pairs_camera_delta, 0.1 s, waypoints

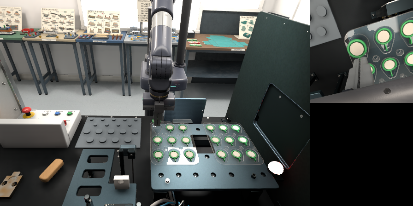R 9 74 715, -5 83 56, 100 2 6, 1. Base. Camera 646, 4 -83 -56

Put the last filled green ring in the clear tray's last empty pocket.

position x=+4 y=+1 z=+0 rotation rx=-0.2 ry=+0.3 rz=-0.4 grip=-1 | base forward=+0 left=+0 turn_left=+0.0
